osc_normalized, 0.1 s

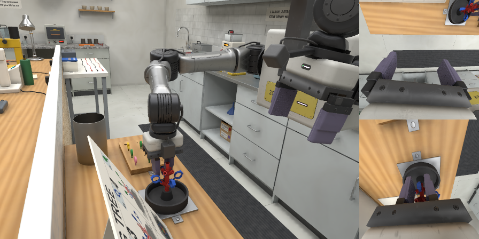R 525 20 933, 0 -3 -100, -100 -1 0, 24. L 388 296 1159, 16 -7 -99, -16 -99 4, 94. Camera 728 566 1306, -39 -85 -37, -92 40 4

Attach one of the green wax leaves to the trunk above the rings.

[0.000, -0.014, 0.031, 0.000, 0.000, 0.028, 0.48, 0.000, 0.000, 0.000, 0.000, 0.000, 0.000, -1.00]
